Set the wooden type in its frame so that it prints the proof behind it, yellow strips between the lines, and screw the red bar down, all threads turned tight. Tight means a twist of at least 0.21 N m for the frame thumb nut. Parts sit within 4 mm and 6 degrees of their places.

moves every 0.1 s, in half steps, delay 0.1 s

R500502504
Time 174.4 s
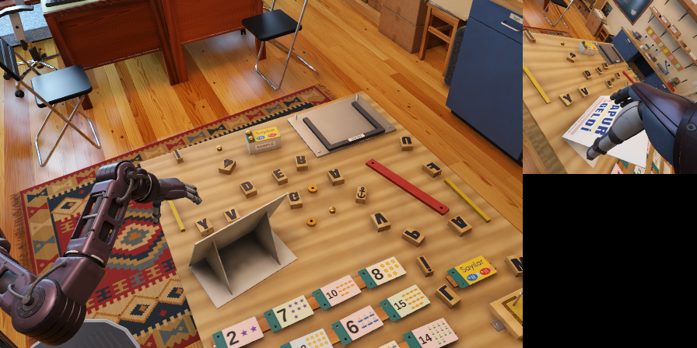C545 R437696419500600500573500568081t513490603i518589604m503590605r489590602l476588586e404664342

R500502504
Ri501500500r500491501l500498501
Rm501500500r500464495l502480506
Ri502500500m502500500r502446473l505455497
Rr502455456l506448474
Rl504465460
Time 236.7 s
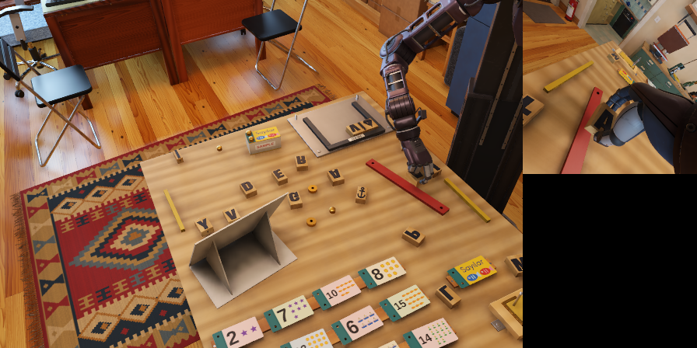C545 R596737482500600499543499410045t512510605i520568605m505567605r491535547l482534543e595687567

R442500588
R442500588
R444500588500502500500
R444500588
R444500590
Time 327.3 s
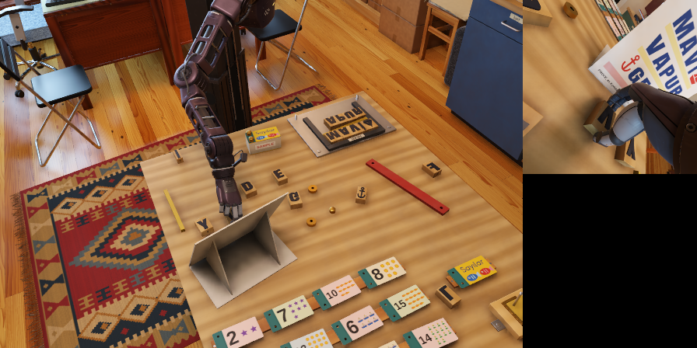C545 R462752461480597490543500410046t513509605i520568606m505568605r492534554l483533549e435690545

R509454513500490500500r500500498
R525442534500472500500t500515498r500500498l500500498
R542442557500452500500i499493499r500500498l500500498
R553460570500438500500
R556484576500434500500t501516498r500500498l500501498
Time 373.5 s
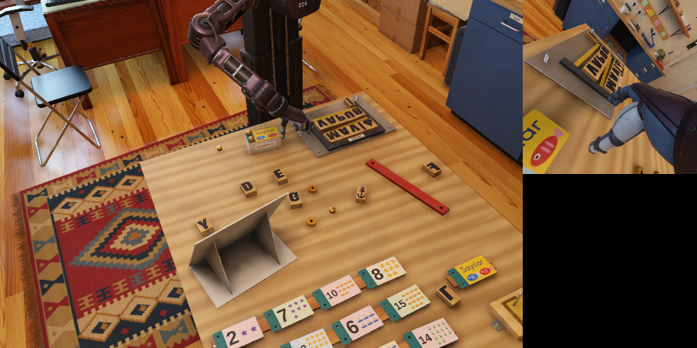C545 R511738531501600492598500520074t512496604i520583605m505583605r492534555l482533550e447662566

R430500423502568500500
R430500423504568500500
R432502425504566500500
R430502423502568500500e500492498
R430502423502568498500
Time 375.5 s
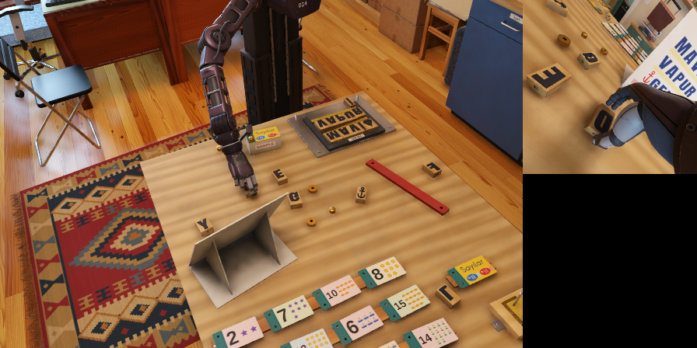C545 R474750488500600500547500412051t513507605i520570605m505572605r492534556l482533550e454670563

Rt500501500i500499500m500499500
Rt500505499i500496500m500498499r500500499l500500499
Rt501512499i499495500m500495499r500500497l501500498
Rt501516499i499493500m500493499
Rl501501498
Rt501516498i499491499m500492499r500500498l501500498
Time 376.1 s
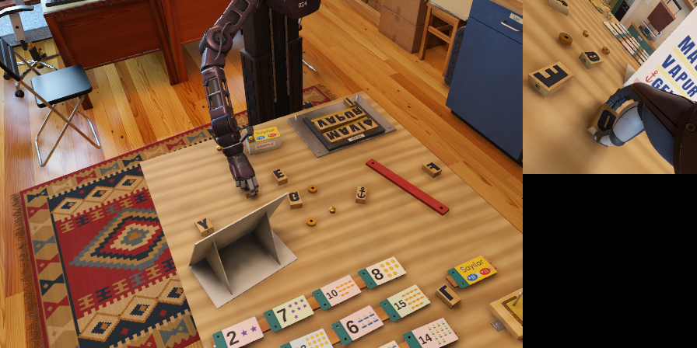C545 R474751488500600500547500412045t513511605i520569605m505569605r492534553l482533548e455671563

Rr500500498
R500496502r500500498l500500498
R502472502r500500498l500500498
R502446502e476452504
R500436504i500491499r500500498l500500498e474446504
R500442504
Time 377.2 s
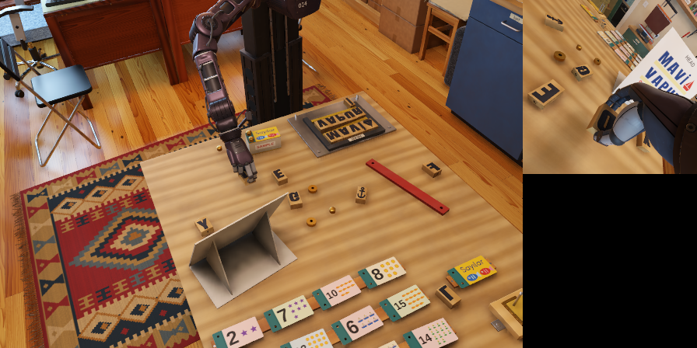C545 R474737488500600500547500411045t513510605i520568605m506568605r492534548l482534543e449661564

Rr500501499l500501499 B501504499
B502511497
B503519495
R506496506498500502500 B505526493
Rr499501499 B506534490
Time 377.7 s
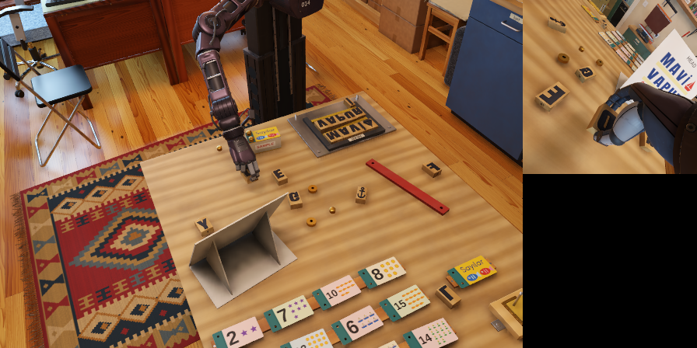C545 R477737491500600500546500411045t513510605i520568605m506568605r492535547l482535542e452661567

B508541488
B509546487
B510551486
B510556485
B512562483
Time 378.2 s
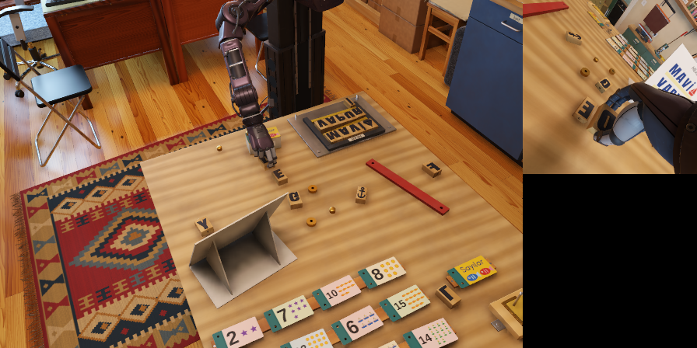C545 R491737505500600500541500409045t513510605i520568605m506568605r491536547l482535542e468660581

B513565481
B513567481
B513568481
B513568481
B514569480
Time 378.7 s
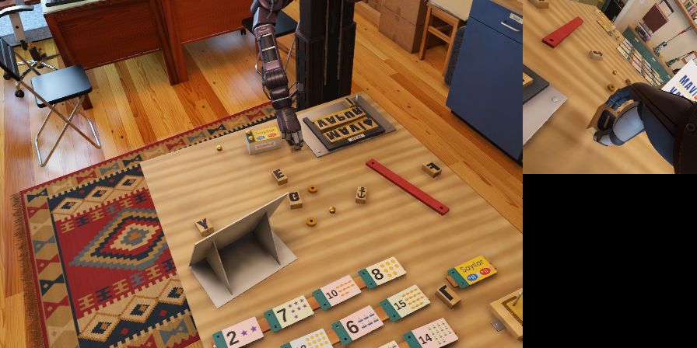C545 R513737524500600500535500406045t513510605i520568605m506568605r491536547l482535542e495660600

B513568481
B513566482
B512563482
B512559483
B511554485
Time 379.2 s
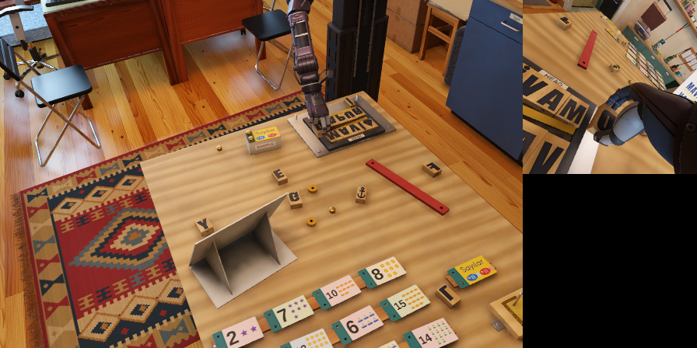C545 R534737539499600500528500404045t513510605i520568605m506568605r491536547l482535542e524661618

B510550486
B508544487
B507538489
B505531492
B504524494
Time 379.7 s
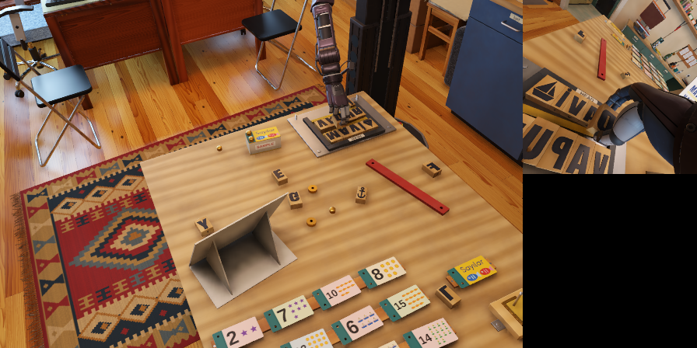C545 R552737551499600500523500403045t513510605i520568605m506568605r491536547l482535542e545661630

B503516496
B502509497
hold
hold
hold
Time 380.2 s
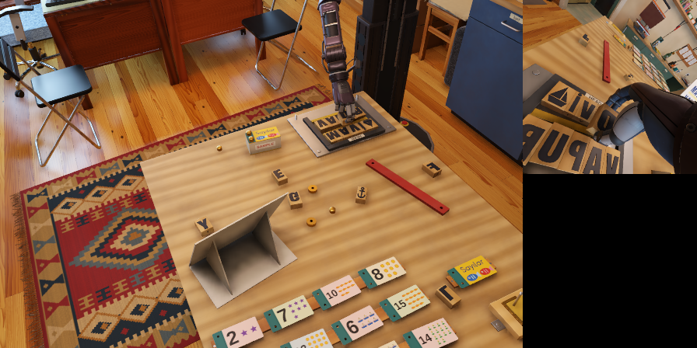C545 R556737553500600500522500402045t513510605i520568605m506568605r491536547l482535542e552661633

hold
hold
hold
R502502504
R503504512
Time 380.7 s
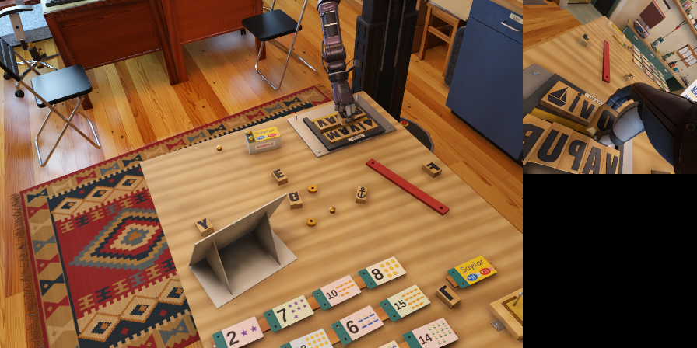C545 R556737553500600500522500402045t513510605i520568605m506568605r491536547l482535542e552660633

R506504522498500500500
R510502529496500498500e476500532
R511496535494500496500e471498538
R507486538494498498500e471494542
R506476534494496498500e471486542
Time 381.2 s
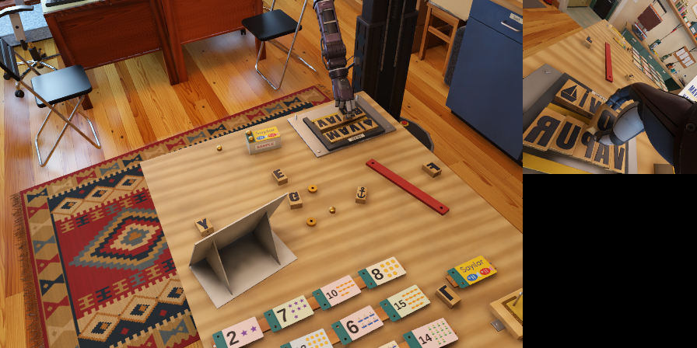C545 R557737560501600497522496403045t513510605i520568605m506568605r491536547l482535542e547660639

R506468530494496498500
R508460526496496496500
R510454523496494496500e480474535
R511448519494492496500
R515444515494490498500
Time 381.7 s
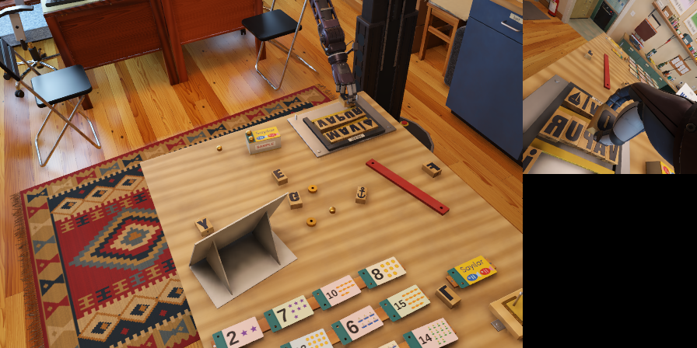C545 R559726566503600491527491404045t513510605i520568605m506568605r491536547l482535542e540655649

R519444513496488498500
R527438512496486496500
R537434511496484496500
R545430511496482496500
R549440511496480496500
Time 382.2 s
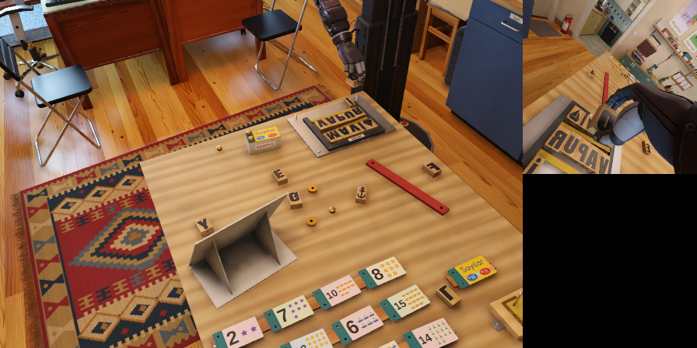C545 R565709570507599487538485409045t513510605i520568605m506568605r491536547l482535542e537651657

R549452509496482496500
R534470506498488498500
R516490503
R506498502
hold
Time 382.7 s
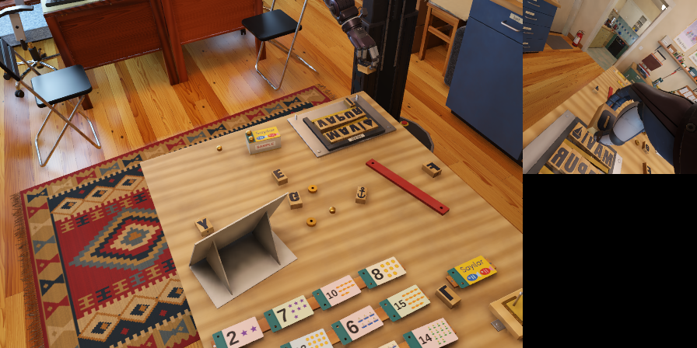C545 R573700571510598486548483414045t513510605i520568605m506568605r491536547l482535542e536650659

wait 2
R504502500
R506502500500498500500
R510502497500496500500
R514502495500496500500
R520502493500494502500e507496485
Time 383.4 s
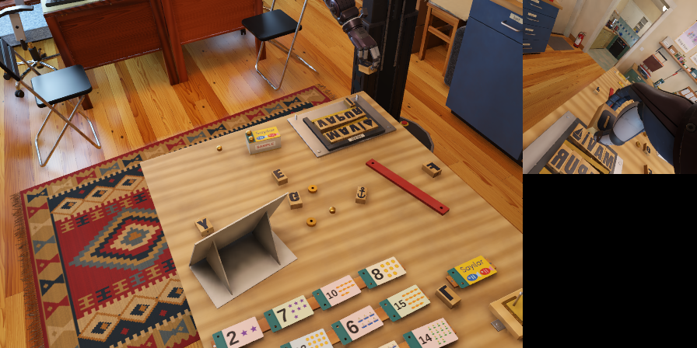C545 R575700571511598486549483415045t513510605i520568605m506568605r491536547l482535542e537650658

R523504490502492502500
R527506490502490502500
R531508490502490502500
R535512489502490502500
R539518491502488502500
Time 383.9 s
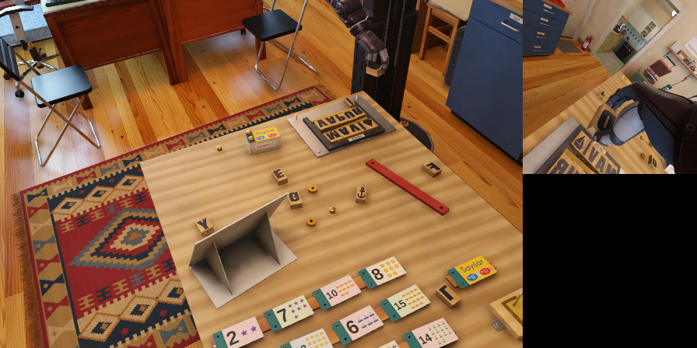C545 R581701568510599489556485419045t513510605i520568605m506568605r491536547l482535542e539651653

R542522493502488502500
R542526497502488504500
R540532499502490504500e514518475
R536538501502492504500e513520479
R530542506502494502500
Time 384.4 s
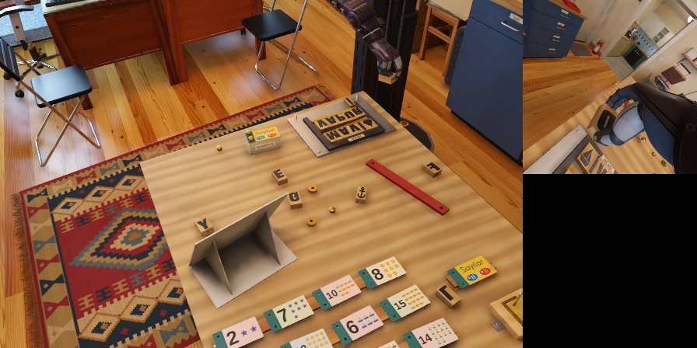C545 R592708566509599492565488425045t513510605i520568605m506568605r491536547l482535542e543654645

R523544510502496502500
R513548513504500504500
R501552518504504504500
R485554521502508504500
R471548522502510504500
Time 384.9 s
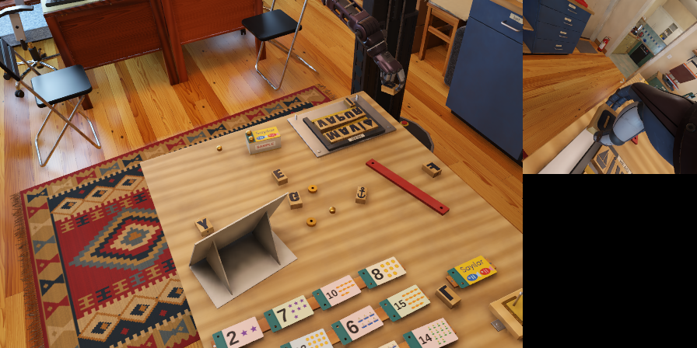C545 R595721570506600495566493425045t513510605i520568605m506568605r491536547l482535542e545657642

R462542525502512504500
R458538525502512504500e489494519
R456534525502512502500e489490521
R454528523502512502500
R448526526502514502500
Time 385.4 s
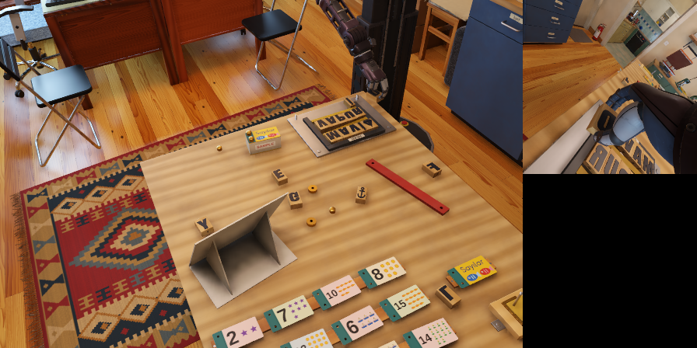C545 R583732576503600497557496418045t513510605i520568605m506568605r491536547l482535542e542657646

R444522528502514502500
R442518528502514502500
R442516528502514504500
R446512528502512502500
R450510526502510502500
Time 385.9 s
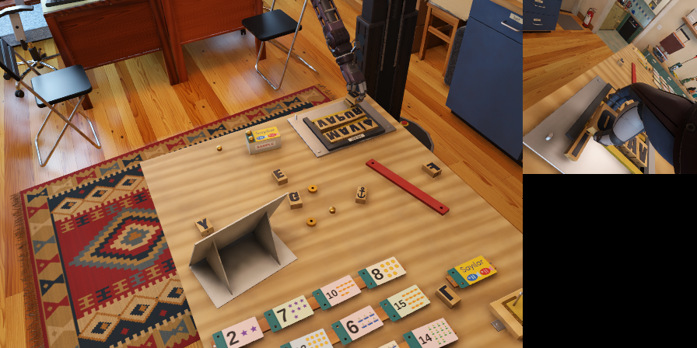C545 R568737582501600499547499412045t513510605i520568605m506568605r491536547l482535542e539653652

R457506521502510502500
R469504516502508502500
R481502511
hold
hold
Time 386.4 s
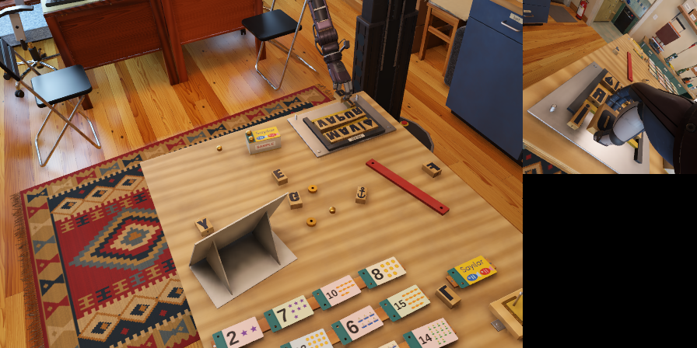C545 R557738588500600500540500408045t513510605i520568605m506568605r491536547l482535542e537651657

hold
hold
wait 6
R506526500502502498500
R508552501504504496500
R508552499
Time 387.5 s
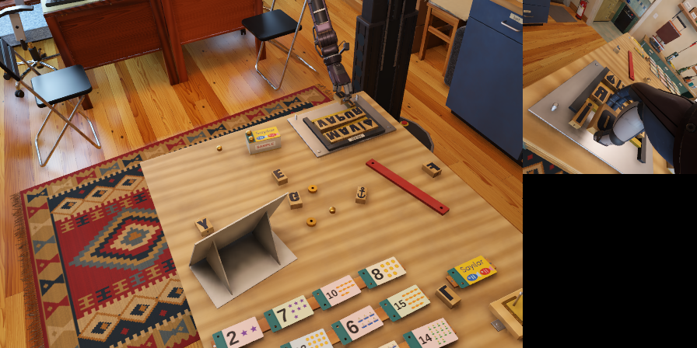C545 R558742588501600501540501408045t513510605i520568605m506568605r491536547l482535542e538652656

R508540499
R508526501
R508512501
R506504502
hold
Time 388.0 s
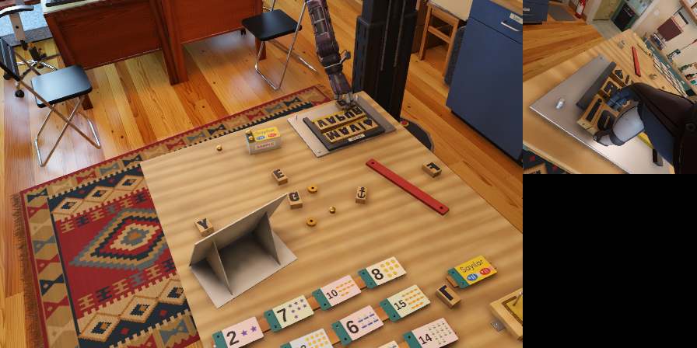C545 R559749588502600502539501408045t513510605i520568605m506568605r491536547l482535542e540656651

R504504502t502516497m499493499
hold
R504504502
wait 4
Rt503515498i499492499m500494499
Rt502510500i499495500m500496500
R504502502t500502500i500499500m500499500
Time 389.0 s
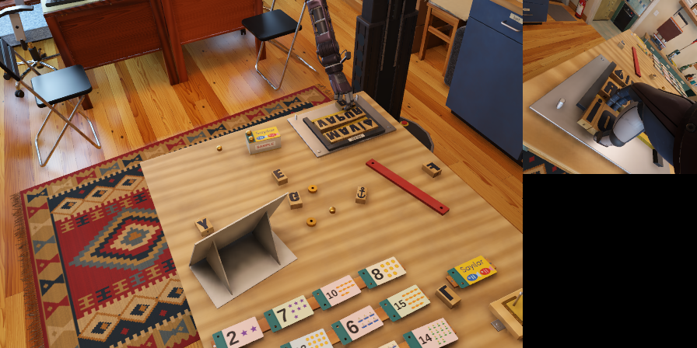C545 R559749588502600501539501408045t513510604i520568605m505568605r491536547l482535542e540656651

R504500502t500499500i500502500m500502500
R504498502t500497500i501504500m500504500
R504490502t500494500i500507500m500507500r500500501l500500501
R502472500t500486500i500514500m500514500r500499503l501498502
R502456500500500500500t500489500i500511500m500511500r501497504l500499503
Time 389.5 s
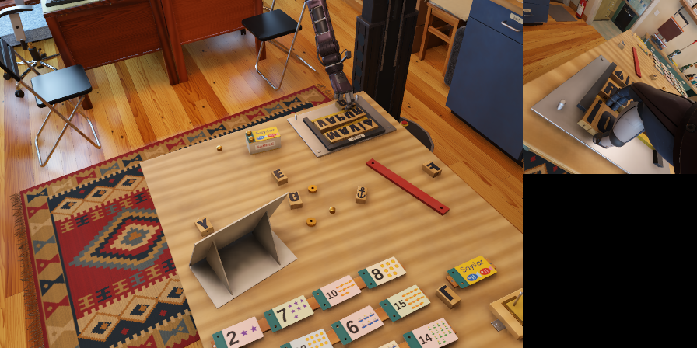C545 R560748588502600502539501408053t513506604i520572605m505572605r491536547l482535542e539656651

R502452502r500499505l501499505
R502458502t500499500l500499504
R502476500r500500502
R504492500r500500502
Rl500500501
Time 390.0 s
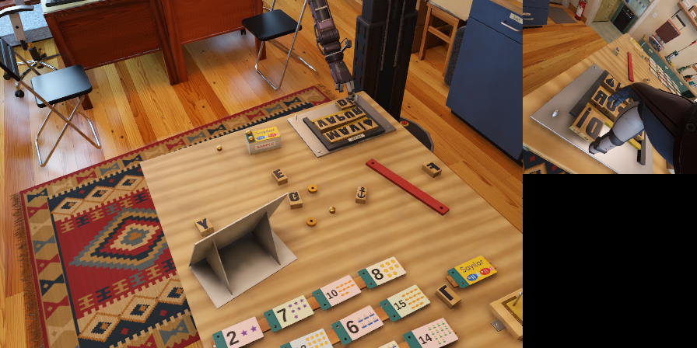C545 R559738588502600502539501408074t512496604i520583605m505582605r491534552l482533548e537651656

Rr500500502l501500501
Rr500500502l501500501
R504500498l500500501
R504500494500498502500l500500501
R501496488498494504500
R503494480498492506500
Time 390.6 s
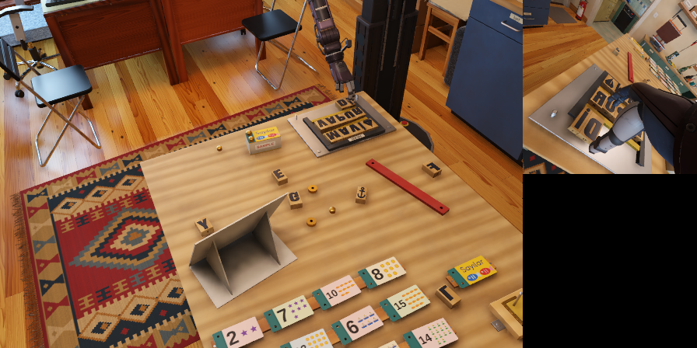C545 R559737587501600502540501408074t512496605i520583605m505582605r492534555l482533550e537651656

R504492476499492508500
R504492472499492508500
R504492468499490508500
R506492466498488506500
R507492463498488506500e510510477
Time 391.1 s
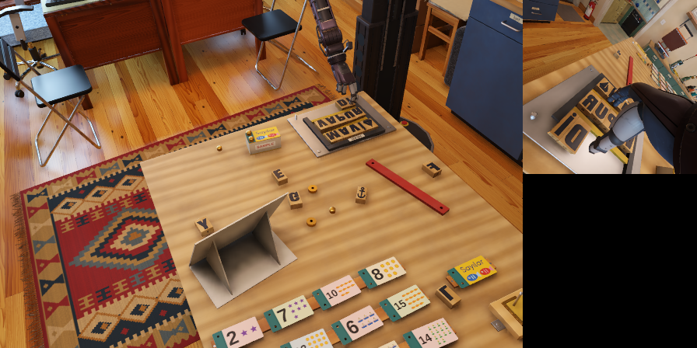C545 R559735580495600501547503412074t512496605i520583605m505582605r492534555l482533550e539653653

R506496468498488506500e512510477
R504498470498488504500e511514479
R502500474498490502500e511516481
R498502478500492500500e511514483
R491504485502494500500e509512487
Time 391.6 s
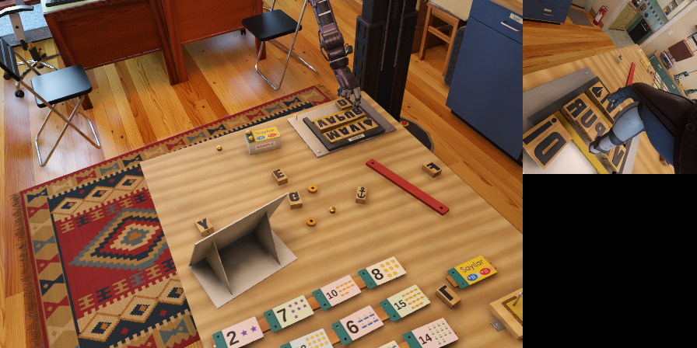C545 R560734570491600499557504418074t512496605i520583605m505582605r492534555l482533550e542657647

R485508491502496498500e507510491
R476510500500498496500e504508498
R468510506500500496500
R463510513502502496500
R457508519502502494500
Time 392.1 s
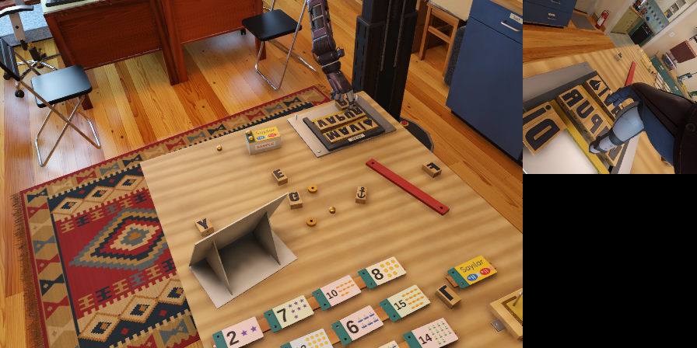C545 R553736569494600500559503419074t512496605i520583605m505582605r492534555l482533550e543659644

R452508524500504496500
R450506526500504496500e495496510
R452504527500504496500e495496508
R458502525500506498500e497494508
R462502525500506498500e497494508
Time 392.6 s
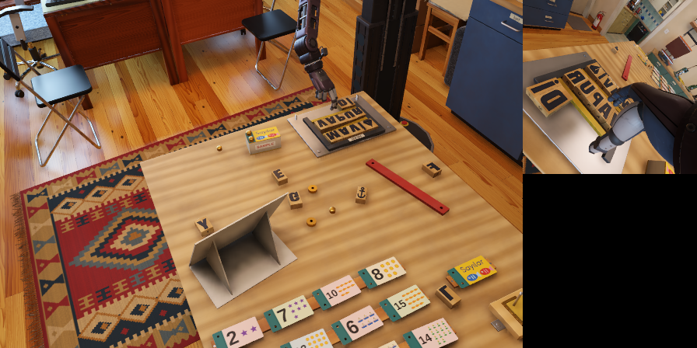C545 R540737575499600500556501417074t512496605i520583605m505582605r492534555l482533550e542659647

R467500520500504498500e486594563
R477500516e491614571
R452502529
R411498546500522506500
R388492556
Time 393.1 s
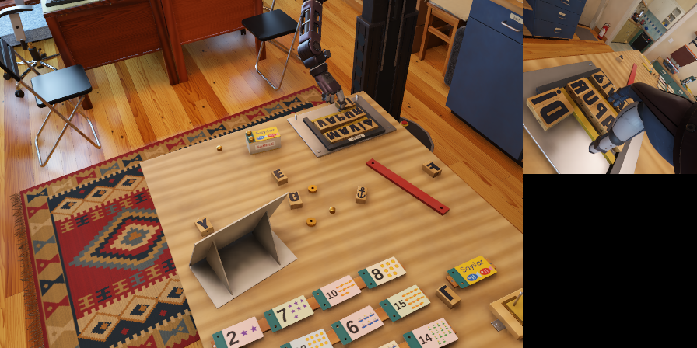C545 R548738573504600500563498423074t512496605i520583605m505582605r492534555l482533550e543665646

hold
hold
hold
B501500500
B506499500
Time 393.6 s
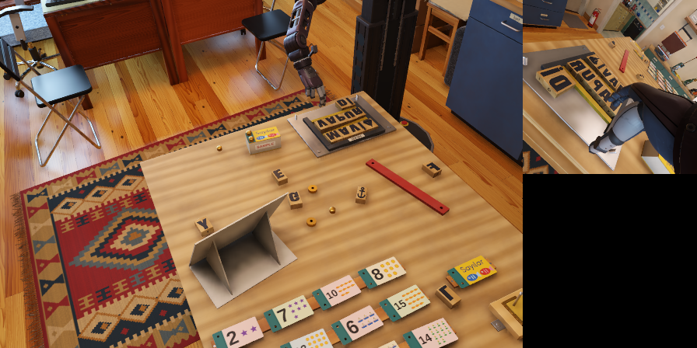C545 R532737581500600500553500415074t512496605i520583605m505582605r492534555l482533550e540673657

B512499500
B518498500
B523498500
B529498500
B533497500
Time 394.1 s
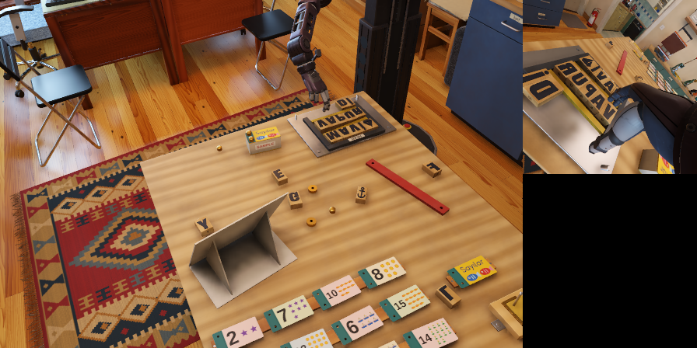C545 R535737572500600500553500415074t512496605i520583605m505582605r492534555l482533550e542672650

B538497501
B544496501
B548496500
B551495500
B556495500
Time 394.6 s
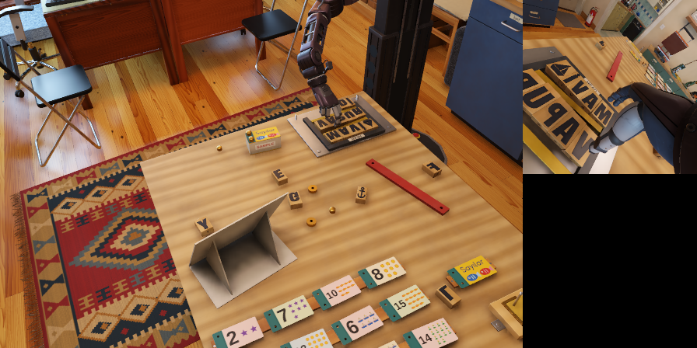C545 R543737549500600500553500415074t512496605i520583605m505582605r492534555l482533550e549672629

B560495500
B562495500
B565494500
B566494500
B568494500
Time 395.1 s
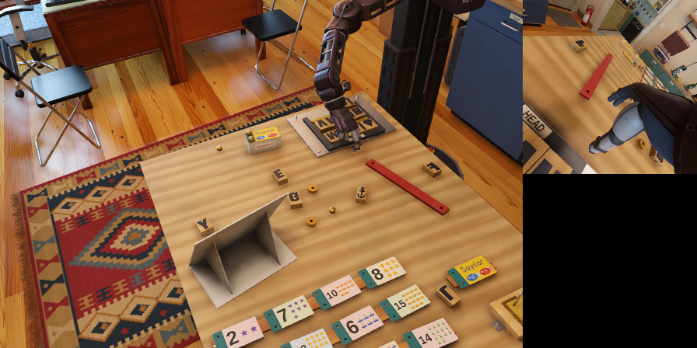C545 R554737516500600500553500415074t512496605i520583605m505582605r492534555l482533550e560672597

B571494500
B571494500
B572493500
B571493500
B571494500
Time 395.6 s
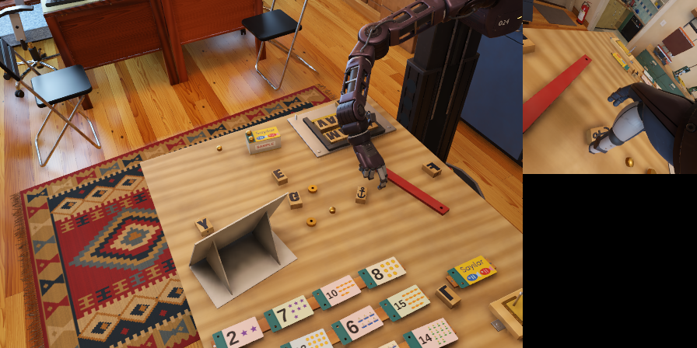C545 R566738477500600500553500415074t512496605i520583605m505582605r492534555l482533550e572672561

R511492515 B570494500
R513494513 B569494500
R507496518500500498500 B567494501
R505496518 B565495500
B563495500
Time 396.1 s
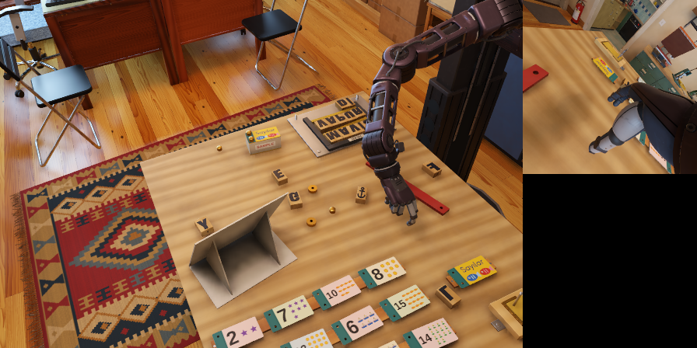C545 R578737442500600500553500415074t512496605i520583605m505582605r492534555l482533550e583672527

B559495499
B555495500
R509502485 B552495501
R508498493 B548496501
R500498502 B544496500
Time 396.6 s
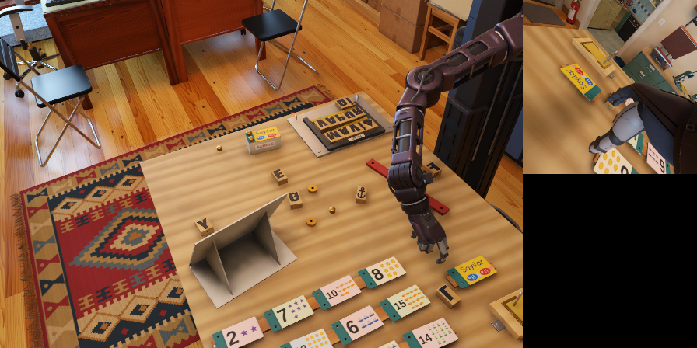C545 R589737412500600500554500416074t512496605i520583605m505582605r492534555l482533550e594672494

R498498506 B539497499
B534497500
B528497500
B523498500
B518499500
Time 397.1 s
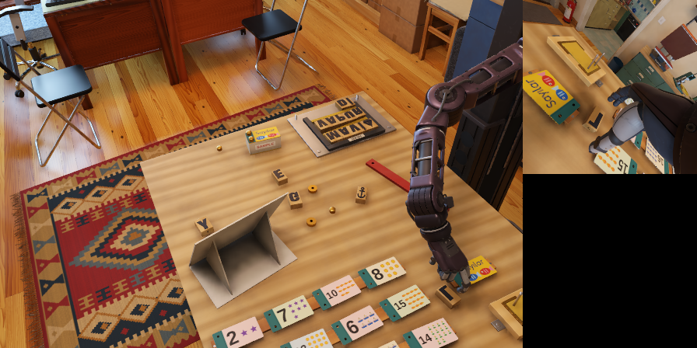C545 R595738394500600500553500415074t512496605i520583605m505582605r492534555l482533550e601672473

B512499500
B506499500
hold
hold
hold
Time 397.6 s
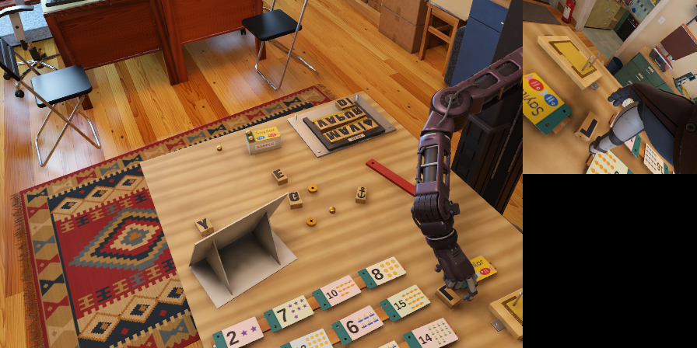C545 R596737390500600500553500415074t512496605i520583605m505582605r492534555l482533550e603672468

hold
hold
R502516500t500504500i500495500m501495500
R504536502500502500500
R504546502t500504500
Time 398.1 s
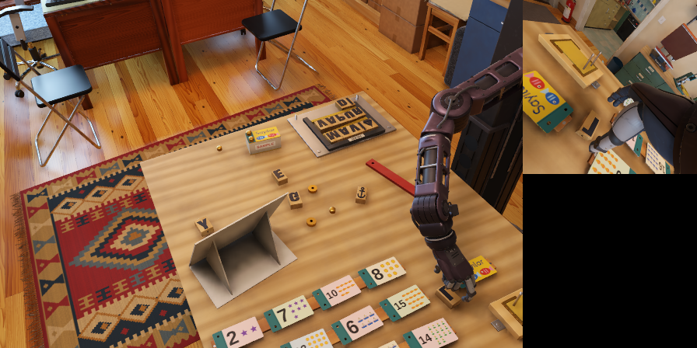C545 R596740390501600500553500415070t512498605i520580605m505580605r492534555l482533550e603673467

R506548502500502502500t500501500
R508540501t500507500i500497500m500496500r500500499l500500499
R508532503t500502500i500499500m500498500r500499500l501500500
R504516504t500508500i499496500m500496500r500500499l500500499
R502504502t500498500i500501500m500502500r500500501l500500501
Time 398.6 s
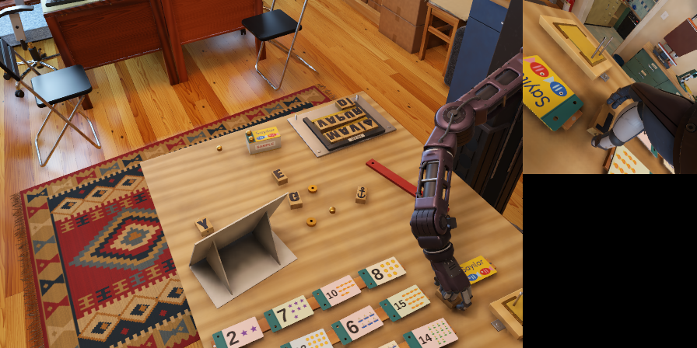C545 R597750390500600500552500415059t513504605i520576605m506575605r492534555l482533549e608682465

hold
R504498502
hold
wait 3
R502496502
R500494502
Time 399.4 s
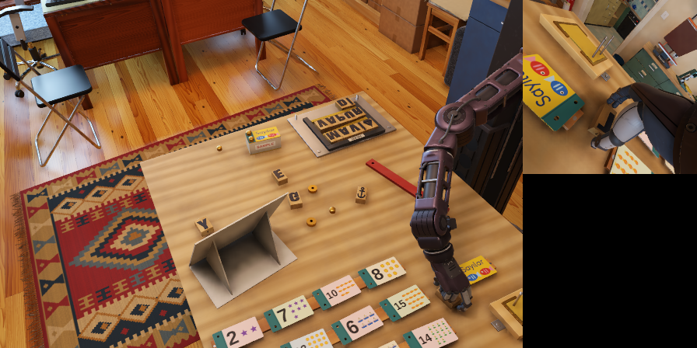C545 R597751390500600500552500415062t512502605i520577605m506577605r492534556l482533550e608682465

hold
hold
hold
R502500500t500510500i500490500m500489500
R502502498t500503500i500498500m500498500r500500499l500500499
R504500498i500497500m500496500
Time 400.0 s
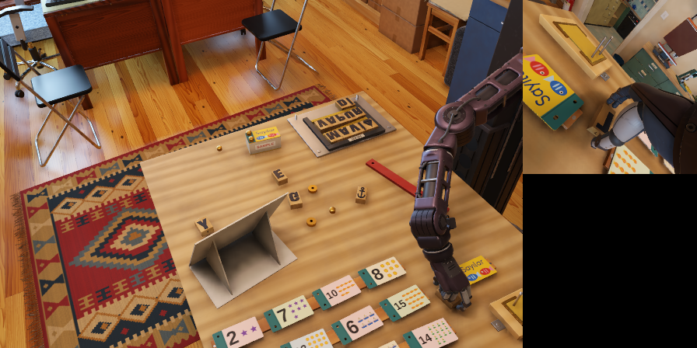C545 R597751390500600500552500415062t512502605i520577605m506577605r492534556l482533550e608682465

Rt500502500i500496500m500495500
Ri500496500m500495500l501500500
Ri500496500m500495500
Rt500499500i500500499m499500500
Rt500505500i500497500m500497500
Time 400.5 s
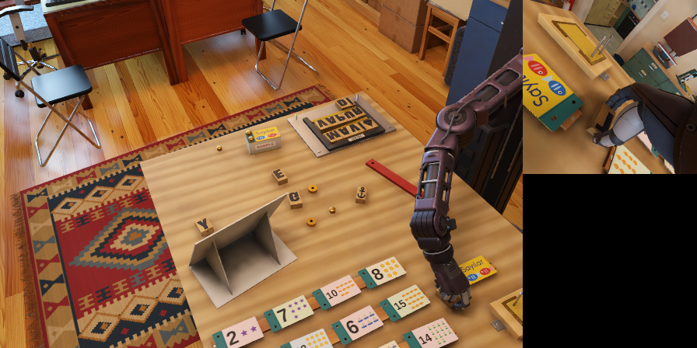C545 R597751390500600500552500415048t512508605i520569606m506569605r492534555l482533550e608683464

Rt501511499i499495500m500495499r500500498l500500498
Rt501515498i499493499m500493498
R502494502i499493499r500500497
R500470502t500515498i500491499m500491498l501500498
R500444502r500500498
